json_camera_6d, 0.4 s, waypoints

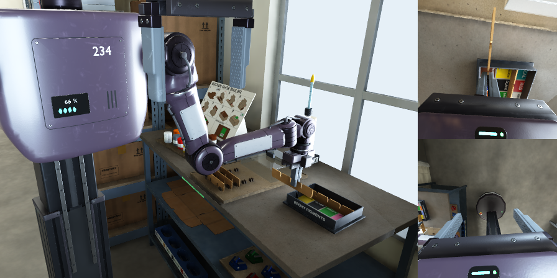R -9 -65 370, -2 94 35, -76 21 -61, 110. L 303 153 1111, -2 94 35, 84 -17 51, 2. Base. Camera 608, 1 -94 -35
{"right": {"position": [-0.009, -0.065, 0.370], "rotation": [0.648, 0.275, -0.710, -0.761, 0.213, -0.613], "gripper": 0.110}, "left": {"position": [0.303, 0.153, 1.111], "rotation": [-0.542, -0.308, 0.782, 0.840, -0.173, 0.514], "gripper": 0.002}, "base": [0.000, 0.000, 0.000]}

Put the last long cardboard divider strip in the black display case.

{"right": {"position": [-0.009, -0.065, 0.370], "rotation": [0.648, 0.275, -0.710, -0.761, 0.214, -0.612], "gripper": 0.110}, "left": {"position": [0.372, 0.178, 1.055], "rotation": [-0.556, -0.301, 0.775, 0.831, -0.178, 0.527], "gripper": 0.000}, "base": [0.000, 0.000, 0.001]}
